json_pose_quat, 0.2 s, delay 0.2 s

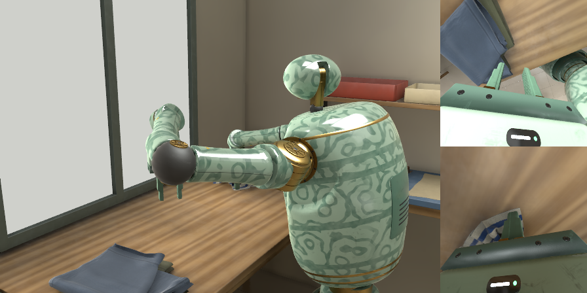R 631 -403 14, 1 0 -100, 69 72 0, 0. L 424 309 238, -1 0 -100, -66 -75 1, 40. Base. Camera -349 1257 685, 52 -82 -25, -84 -54 -1
{"right": {"position": [0.631, -0.403, 0.014], "rotation": [0.004, 0.373, 0.928, 0.000], "gripper": 0.000}, "left": {"position": [0.424, 0.309, 0.238], "rotation": [0.002, 0.935, -0.355, -0.004], "gripper": 0.040}, "base": [0.000, 0.000, 0.000]}

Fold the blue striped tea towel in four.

{"right": {"position": [0.617, -0.377, 0.011], "rotation": [0.003, 0.365, 0.931, 0.000]}, "left": {"position": [0.425, 0.308, 0.237], "rotation": [0.002, 0.935, -0.355, -0.005]}}
